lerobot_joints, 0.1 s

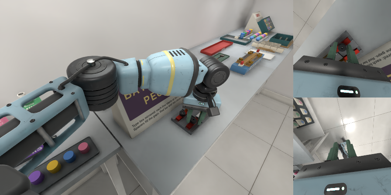R joints 116 82 -57 127 107 -111 78, 361 -383 984, 0 2 -100, -49 -87 -1, 26. L joints 124 1 -96 59 94 -86 -115, 597 -17 842, 0 1 -100, -13 99 1, 30. Torso joints 332. Base. Head 21 40. Camera 217 30 1241, 71 27 -65, 36 -93 0
{"right_j1.pos": 115.8, "right_j2.pos": 81.7, "right_j3.pos": -57.2, "right_j4.pos": 127.1, "right_j5.pos": 106.7, "right_j6.pos": -110.8, "right_j7.pos": 78.0, "right_grip.pos": 24, "left_j1.pos": 123.8, "left_j2.pos": 0.6, "left_j3.pos": -95.9, "left_j4.pos": 58.8, "left_j5.pos": 94.5, "left_j6.pos": -86.2, "left_j7.pos": -114.7, "left_grip.pos": 27, "t1.pos": 331.8, "forward.pos": 0.0, "left.pos": 0.0, "turn_left.pos": 0.0, "pan.pos": 21.0, "tilt.pos": 40.4}

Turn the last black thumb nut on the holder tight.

{"right_j1.pos": 115.9, "right_j2.pos": 81.7, "right_j3.pos": -57.2, "right_j4.pos": 127.1, "right_j5.pos": 106.7, "right_j6.pos": -110.8, "right_j7.pos": 78.0, "right_grip.pos": 24, "left_j1.pos": 124.3, "left_j2.pos": 0.5, "left_j3.pos": -96.9, "left_j4.pos": 59.0, "left_j5.pos": 95.1, "left_j6.pos": -85.8, "left_j7.pos": -86.8, "left_grip.pos": 27, "t1.pos": 331.6, "forward.pos": 0.0, "left.pos": 0.0, "turn_left.pos": 0.0, "pan.pos": 21.0, "tilt.pos": 40.4}
